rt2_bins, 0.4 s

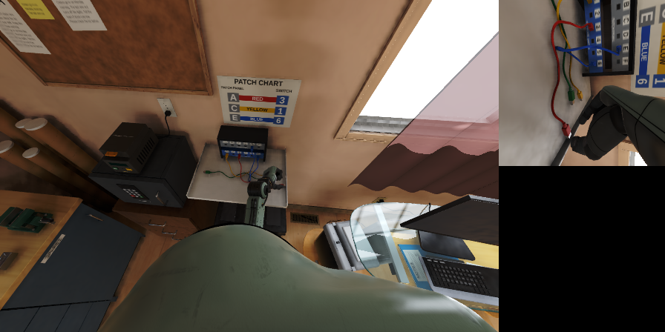R 503 -300 46, -9 -70 -71, 99 -13 0, 16, tips 19 31 148, 20 80 150, 8 52 90, -13 49 80. Head -15 54. Camera 101 -19 826, 57 -16 -81, -26 -96 0

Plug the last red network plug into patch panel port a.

0 128 126 108 128 128 126 243 128 132 128 129 123 127 128 128 127 128 128 127 128 128
